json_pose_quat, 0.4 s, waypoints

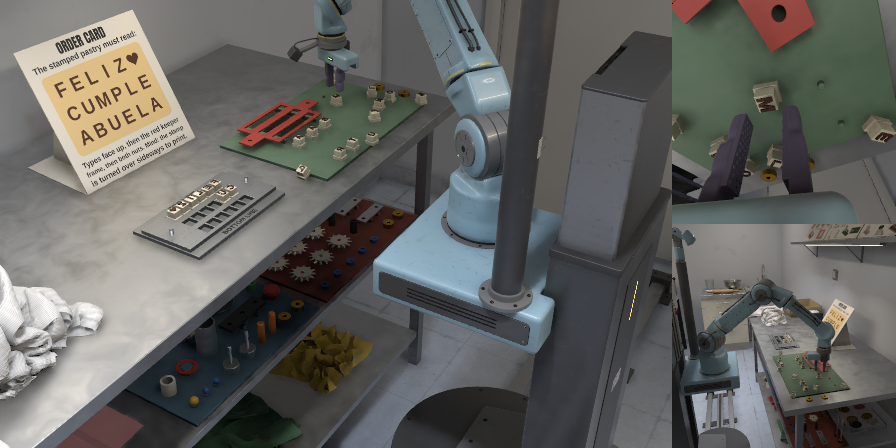R 578 -266 911, 1 1 -100, 95 -33 0, 27. Base. Camera -457 1304 1739, 46 -70 -55, -84 -54 -1
{"arm": {"position": [0.578, -0.266, 0.911], "rotation": [0.003, -0.814, -0.581, -0.006], "gripper": 0.027}, "base": [0.000, 0.000, 0.000]}

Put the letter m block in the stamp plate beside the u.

{"arm": {"position": [0.575, -0.265, 0.888], "rotation": [-0.004, -0.816, -0.577, -0.007]}}
